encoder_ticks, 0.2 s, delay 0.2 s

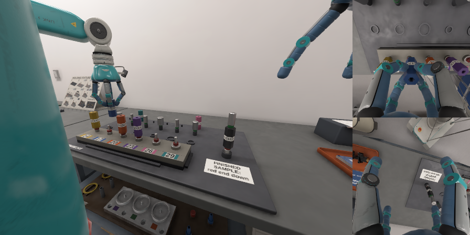R joints 105 19 -67 77 102 -98 -8, 416 45 1094, 0 0 -100, 0 100 0, 126, tips 0 -73 123, 72 0 123, 0 72 123, -72 0 123. L joints 101 134 -106 126 -81 83 -6, 226 544 1000, 0 -1 -100, 96 -26 0, 19, tips 0 16 122, 16 0 121, 0 -16 121, -16 0 121. Torso joints 442. Base. Head 50 18. Camera 136 71 1080, 61 73 -30, 77 -64 0
3244,2264,1286,2926,3211,927,1952,126,0,-73,123,72,0,123,0,72,123,-72,0,123,3201,3568,837,3480,1129,2995,1979,19,0,16,122,16,0,121,0,-16,121,-16,0,121,442,0,0,2048,2617,2247

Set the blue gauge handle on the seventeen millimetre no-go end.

3244,2265,1286,2927,3210,928,1952,126,0,-73,123,72,0,123,0,72,123,-72,0,123,3194,3612,831,3518,1120,2995,1973,4,0,-3,110,-12,0,102,0,11,103,12,0,102,442,0,0,2048,2616,2247
